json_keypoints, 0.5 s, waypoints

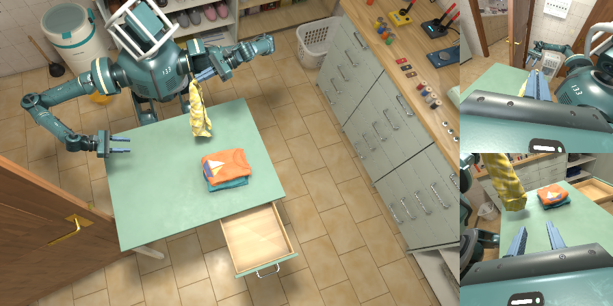R 371 -179 1019, 10 92 -38, 99 -10 2, 40. L 280 183 1244, 19 -96 -22, -98 -19 -1, 3. Base. Camera 1015 108 2184, -39 11 -92, 26 97 0
{"right": {"points": [358.5, -289.6, 1064.6, 340.9, -176.3, 1017.9, 400.8, -182.4, 1019.4]}, "left": {"points": [257.1, 297.7, 1270.5, 268.9, 180.7, 1243.8, 290.9, 185.0, 1244.1]}, "base": [0.0, 0.0, 0.000]}

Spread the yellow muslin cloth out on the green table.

{"right": {"points": [347.0, -297.8, 1059.4, 332.4, -180.0, 1024.8, 392.2, -187.6, 1026.2]}, "left": {"points": [260.7, 258.7, 1317.2, 283.0, 141.7, 1298.2, 307.1, 148.9, 1298.5]}, "base": [0.1, 0.1, 0.000]}
